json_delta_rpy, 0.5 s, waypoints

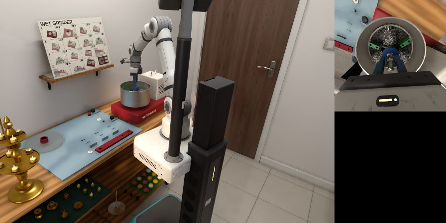R 576 -133 1015, 0 0 -100, 66 -75 0, 31. Base. Camera -656 809 1611, 62 -64 -46, -69 -72 6

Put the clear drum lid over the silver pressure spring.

{"arm": {"position": {"x": 2.0, "y": 3.8, "z": 41.9}}}
